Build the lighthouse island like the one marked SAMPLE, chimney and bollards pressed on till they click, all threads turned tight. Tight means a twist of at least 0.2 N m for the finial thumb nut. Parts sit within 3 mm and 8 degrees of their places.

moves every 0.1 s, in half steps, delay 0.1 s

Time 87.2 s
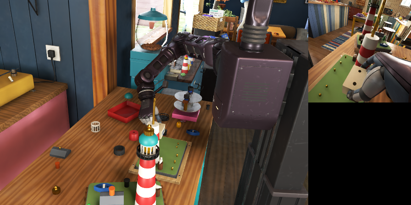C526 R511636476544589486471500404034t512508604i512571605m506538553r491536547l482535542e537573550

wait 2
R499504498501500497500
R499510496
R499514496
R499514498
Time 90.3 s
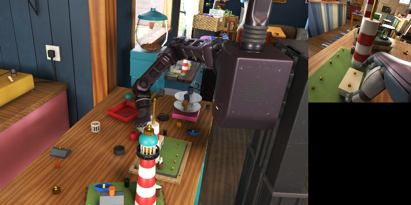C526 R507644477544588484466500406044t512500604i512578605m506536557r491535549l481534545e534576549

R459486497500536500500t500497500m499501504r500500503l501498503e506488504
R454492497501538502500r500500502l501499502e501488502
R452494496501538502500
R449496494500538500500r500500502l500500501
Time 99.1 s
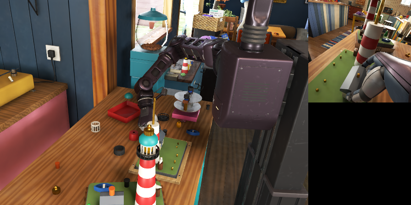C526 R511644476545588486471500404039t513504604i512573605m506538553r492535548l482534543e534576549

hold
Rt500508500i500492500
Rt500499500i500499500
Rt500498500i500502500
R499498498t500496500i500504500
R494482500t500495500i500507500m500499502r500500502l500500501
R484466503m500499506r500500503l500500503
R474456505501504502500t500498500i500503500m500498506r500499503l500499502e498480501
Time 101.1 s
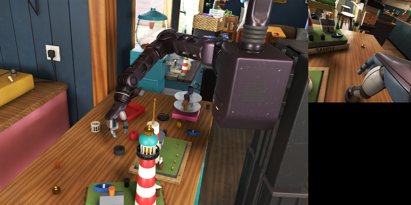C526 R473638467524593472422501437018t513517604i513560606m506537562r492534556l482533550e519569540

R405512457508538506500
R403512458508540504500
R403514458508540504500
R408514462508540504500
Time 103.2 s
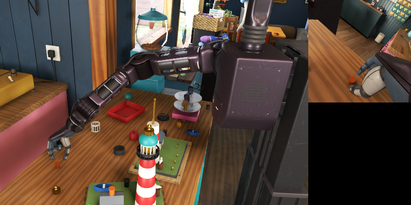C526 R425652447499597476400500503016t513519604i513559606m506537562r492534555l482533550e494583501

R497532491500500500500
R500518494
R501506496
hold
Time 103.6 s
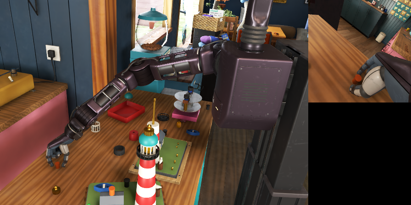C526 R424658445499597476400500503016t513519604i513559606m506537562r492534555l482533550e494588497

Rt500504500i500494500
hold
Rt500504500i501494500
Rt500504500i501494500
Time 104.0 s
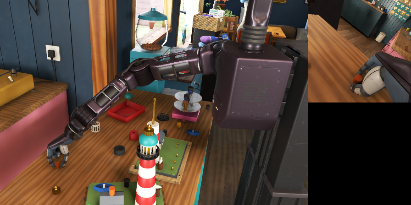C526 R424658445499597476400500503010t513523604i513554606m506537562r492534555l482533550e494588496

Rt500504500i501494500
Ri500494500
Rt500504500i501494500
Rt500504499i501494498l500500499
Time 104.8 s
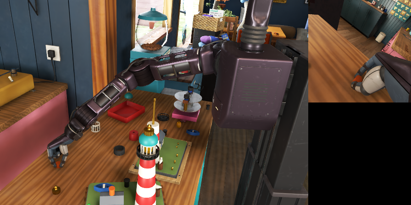C526 R424658445499597476400500503002t513527604i515547605m506537560r492534553l482533549e494588496

R506462498500498500500t501509498i501491497r500500498
R516448499501494502500t501506499i501492498m500500497r500500498l500500498e497462528
R534446501501488502500r500500498l500500498
R556454508501478502500m500500497r500500498
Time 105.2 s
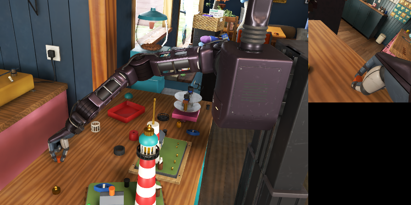C526 R426651445499597476400499500003t512527604i513547606m506537557r492534551l482533546e494584500

R573462515500470500500t502509498i502491497r500501498l500501498
R576464524499466498500t502511497i502490496
R572458530499466498500t502512496i502488495m500501499r500501499
R557458529501470497500t502514496i502487495m500501499r500501499l500501499
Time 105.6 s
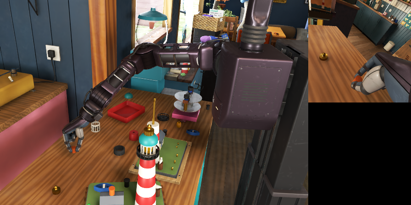C526 R439643449503597476402499481002t513527605i514546606m506537554r492534549l482534544e498577513

R542464524501478497500t502515495i502486494e520458540
R524478513t502515495i502485494m500500499r499501499
R510490503499494498500l500500499
R502498499r500501499
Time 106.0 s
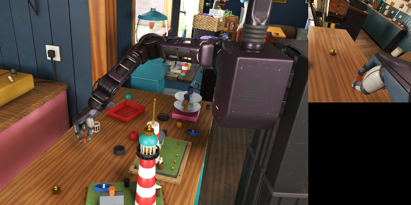C526 R447637454507597477405500469002t513528604i513546606m506538553r492535548l482535543e502570522

Rr500501499
hold
B498497502
B493490507
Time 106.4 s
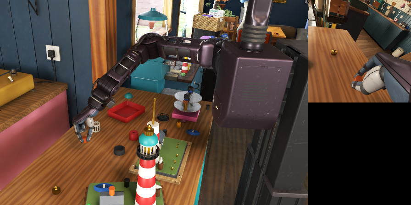C526 R447637454508597477405500467002t513528604i513546606m506538553r491536547l482535543e502569522

B487480513
B481470520
B475460526
B470453531
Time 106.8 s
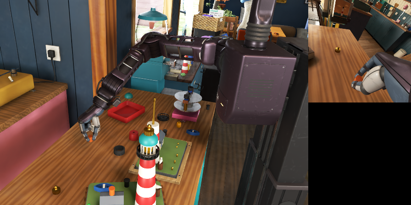C526 R452637457509597478407500463002t513528604i513546606m506538553r491536547l482535543e504569527

B468448534
B467446535
B467447535
B469450533
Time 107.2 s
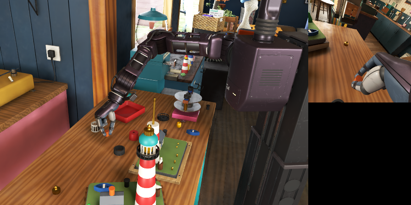C526 R467636468511597478412500452002t513528604i513546606m506538553r491536547l482535543e511569544

B472454530
B475460526
B480470521
B487480514
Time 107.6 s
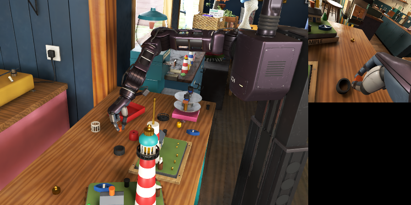C526 R476636476513597479416500446002t513528604i514546606m506538553r491536547l482535543e513569554

B494490507
hold
hold
hold
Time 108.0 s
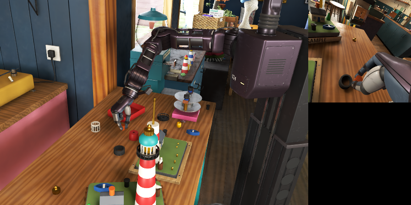C526 R478637476513597480417500444002t513528604i514546606m506538553r491536547l482535543e514569557

hold
hold
hold
hold
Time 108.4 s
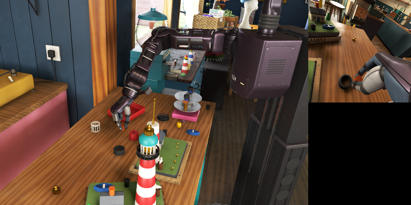C526 R478637477513597480417500445002t513528604i514546606m506538553r491536547l482535543e514569557

R516492497500494500500
R532484500499488503500
R555476500499480503500
R571474498499474503500
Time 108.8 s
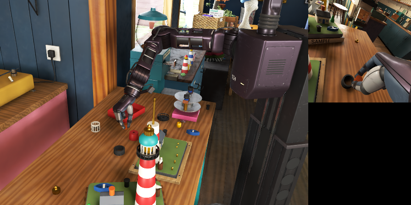C526 R481635477514597480420499440002t513528604i514546606m506538553r491536547l482535543e514569559

R582478497499470503500
R587484495500466500500
R589494494501466497500e505484515
R587502495501468497500e503486509
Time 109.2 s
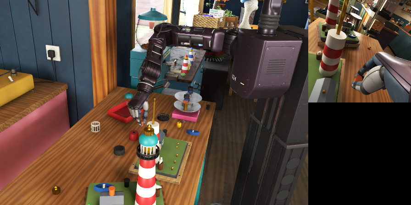C526 R498631477517597483434498425002t513528604i514546606m506538553r491536547l482535543e517566564

R575506495501474497500
R556508496502482499500
R532506495502490499500
hold
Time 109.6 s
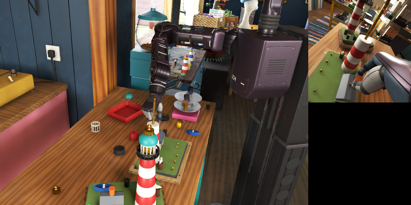C526 R511632476520597487447499415002t513528604i514546606m506538553r491536547l482535543e517565565

Rt503515495
R502500499
R502500499
hold
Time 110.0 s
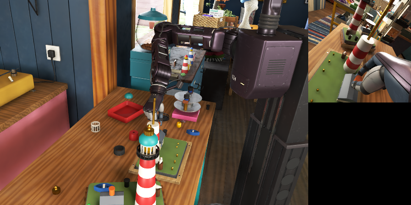C526 R511632476520597487448499415002t513528604i514546606m506538553r491536547l482535543e517566565

hold
R501504496497500497500
R501510496494500494500
R501514497
R501514497
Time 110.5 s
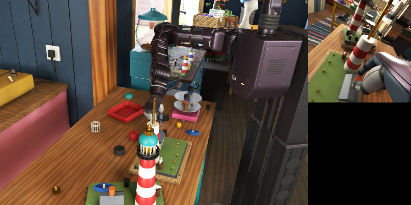C526 R511633476522596485448499415002t513528604i514546606m506538553r491536547l482535543e517566565

R501514497
R501514497
R502514499
R502512499
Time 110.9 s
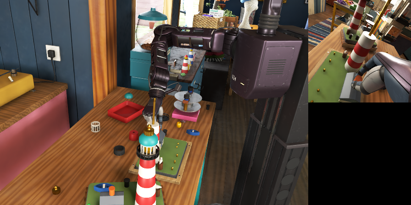C526 R511636476523596484448498415002t513528604i514546606m506538553r491536547l482535543e517569564

R502510499
hold
hold
hold
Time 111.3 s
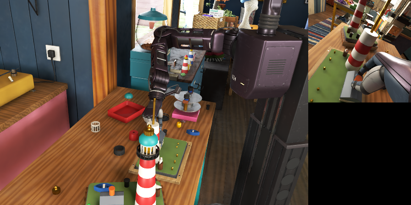C526 R511638476523596484448498415002t513528604i514547606m506538553r491536547l482535543e517570564

Rt501507498i501492497
Rt501500500i500499500
Rt500498500i500502500
Rt500496500i500504500
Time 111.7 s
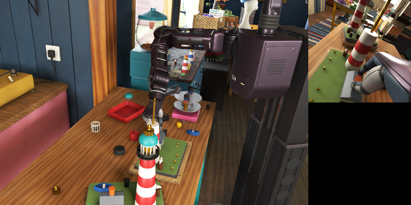C526 R511638476523596484448498415004t513526604i513548606m506538553r491536547l482535543e517570564

Rt500492500i500511499m500500502r500500501l500500501
R502496499i499511499m500500503r500500503l501498502
R498482501503500503500t499498500i499507500m500500504r500499503l501498504
R497468503507500508500i499502500m500500505r500498506l500499503
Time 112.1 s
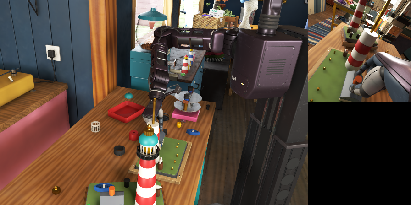C526 R511637476522596485448499415016t513519605i513559605m506538556r492536549l482533545e517569564

R501468504508500512500i500499500m499500505l500500502
R506478506510500516500t500501500r500500503l500500503
R514490510514500521500r500500502
R519496512517500524500m500500501
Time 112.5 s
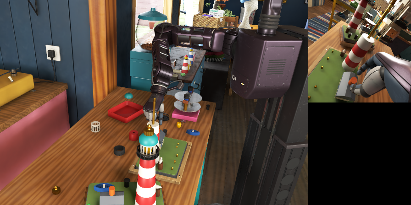C526 R511633478514599490448499415014t512521604i513558605m505538560r492535554l482533548e517567565

R521500512516500522500l500500501
R517500507510500518500m500500501l500500501
R510504503
R504508501
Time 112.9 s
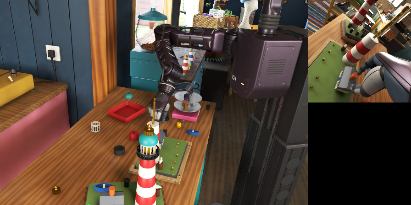C526 R514633480500600499448499415014t512521604i513558605m505537561r492534555l482533549e517568565

R502512499502500499500m500499501
R502512499
R501514497
R500520500
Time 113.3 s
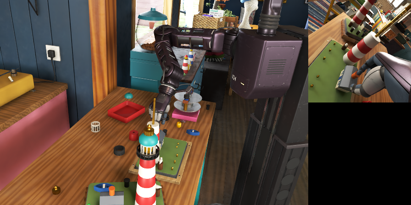C526 R514634480500600499448499415013t512521604i513557605m505536562r492534555l482533550e517569564

R499524503
R499526504e499506498
R499526504
R499526504i499503502
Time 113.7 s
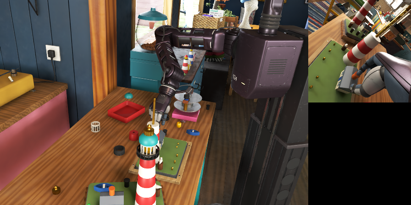C526 R514635480499600498448497414013t512521604i513556604m505536562r492534555l482533550e517570564

hold
hold
Ri499504502
R498528505
R496532506i499505502
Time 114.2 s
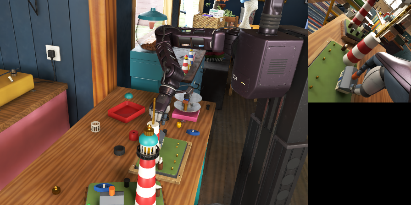C526 R514634480498600497448497414012t512521604i513556605m505536562r492534555l482533550e517569565

R494534506
R492536507
R490538508i498506502
Ri498507502
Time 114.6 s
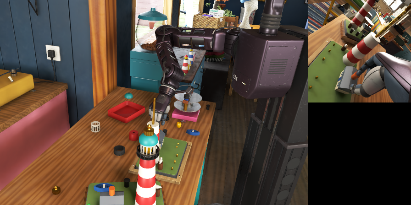C526 R514635480498600497449496414012t512521604i513555605m505536562r492534555l482533550e517570565

hold
Ri497509502
hold
R494534508i497510502
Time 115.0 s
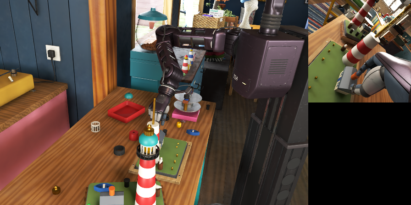C526 R513635480498600496449496414012t512521604i513555605m505536562r492534555l482533550e517570565

R494518508i497511502
R493500509
R490484508505506496500
R488472508501510496500i498507501
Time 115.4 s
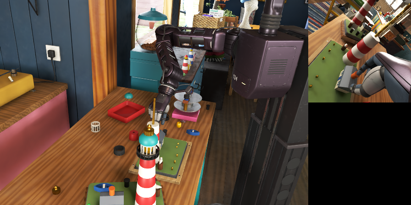C526 R513634481499600498448498414014t512521604i512559606m505536562r492534555l482533550e517569565

R487476511497518491500i500497500
R482494517494524487500i501493499
R474510524489530487500
R470520529487534486500t500496500i501500499
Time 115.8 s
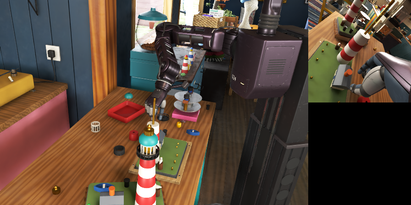C526 R509631484506600495437500422015t512521604i512561606m505536562r492534555l482533550e520568570

R469526532485534486500t500487500i501511499
R469528532485534486500
R469528532483534487500
R468528535483534489500i500502500
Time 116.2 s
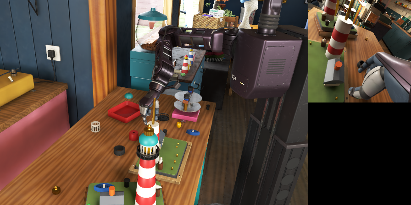C526 R503636490513597482421500439030t512510605i513569605m505536562r492534555l482533550e525573577

R468528536483534489500e525518529
R466528537482534489500
R466528537480534492500
R466526537481532494500
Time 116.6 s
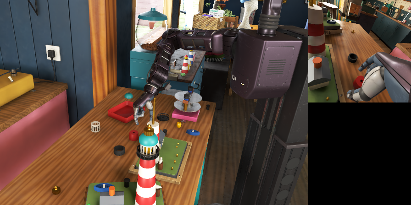C526 R497641496515594469410500457032t512508604i513570605m505536562r492534555l482533550e528576581

R473524533483526495500
R481518524488520496500
R489510512493512498500
R496504501
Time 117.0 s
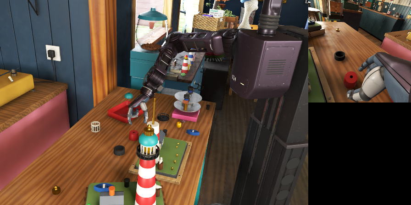C526 R491645502512589455403500475032t512508604i513570605m505536562r492534555l482533550e533581585

hold
hold
hold
R494512489
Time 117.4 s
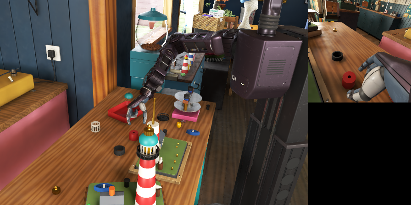C526 R490646503511588454403500477032t512508604i513570605m505536562r492534555l482533550e534581585

R486526479
R486536473
R491540474
R498538477
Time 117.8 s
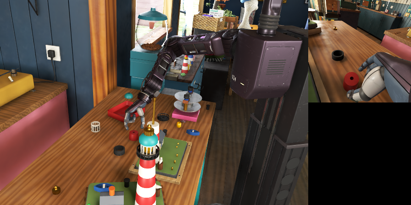C526 R488651499511588454403500476032t512508604i513570605m505536562r492534555l482533550e531585582

R502532482t500507500i500494500
R504520488t500503500i500498500
Rt500508500i500493500m500500499
Rt500504500m500500501
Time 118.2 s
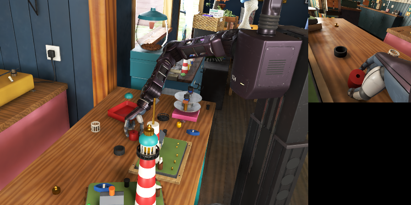C526 R488657496511588454403500477027t513512605i513567605m505536562r492534555l482533550e530590578

Rt500504500i500495500
Rt500501500i500499500m500500501
Rt500505499i500494499m500500499
Rt501511498i501489498m500500497r500500498l501500498
Rt501515497i502485497
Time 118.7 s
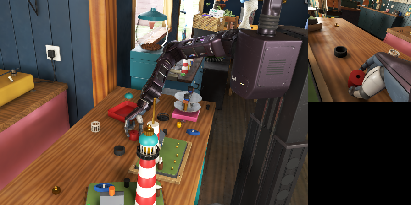C526 R488657496511588454403500477021t512516604i513563605m505536562r492534555l482533550e530590578

R502488499m500500497r500500498
R502470499t501515497i501484497m500500497r500500498l501500498
R504444488r500500498e492464507
R511422471m500500497r500500498l500500498e485458499
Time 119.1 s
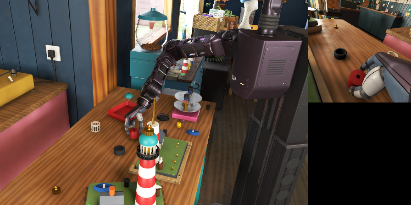C526 R488653496511588454403500477020t512516604i513561605m505536558r492534552l483533547e530588578

R517408456e483462493
R518406449t501516497m500500497r500500498l500500498e478462486
R520402447e474458481
R520402447
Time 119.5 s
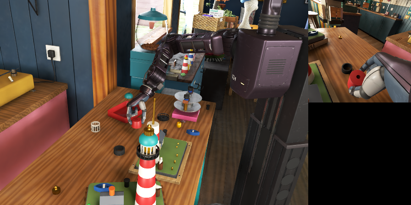C526 R490635488511588454403500477020t512516604i512561605m505536555r492534550l482533545e527581577

R520400449i503485496m500501499r500501498l500501499
R521400450500498500500
R522400452
R521398450e475444464
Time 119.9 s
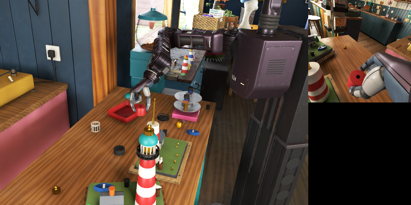C526 R494615478511588454403500476020t512516605i513561605m505537553r492535548l482534544e521572572

R523400450m500501499r500501499l500501499
R526402447501498502500
R531412443e480440448
R535420435500500500500
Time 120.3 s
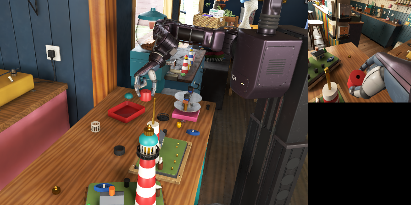C526 R499596468511588455403499476021t512516604i513561605m505538553r492536547l482535543e516561563

R536442433e483450432
R534470439e488458436
R525490457e494468460
R514498478e498482477
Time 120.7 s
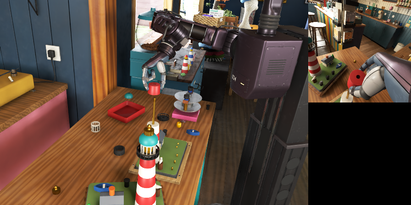C526 R505586456511588455403500476021t512516604i513561605m505538553r492536547l482535543e513551550

hold
hold
hold
R499506498
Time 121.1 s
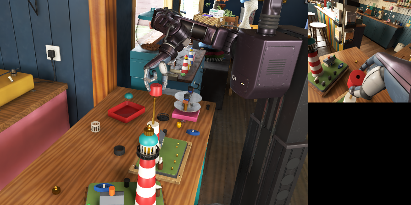C526 R506586455511588454403500476021t512516604i513561605m505538553r492536547l482535543e513548548

R497512497
R499516496502500499500
R501516497
R503514497
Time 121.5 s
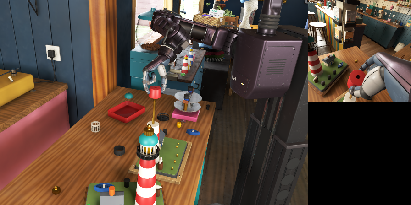C526 R505588455511589455403500476021t512516604i513561605m505538553r492536547l482535543e513550548

R502516499
R502528499
R502542499
R503562497
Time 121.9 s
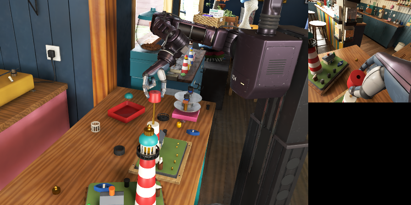C526 R505593455511589455403500476021t512516605i513561605m505538553r492536547l482535543e512552547

R501578497e494546496
R502582499
R502574499t502516497
R502554499
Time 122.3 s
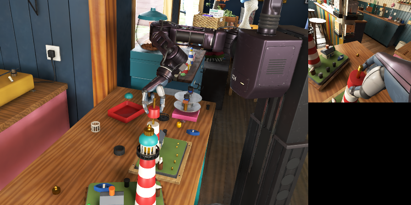C526 R505608455511589455403500476021t512516605i513561605m505538553r492536547l482535543e511561547

R501532497t502512498i501489498
R503514497t500504499i500496499
Rt499499500i500501500
Rt499497500i500503500
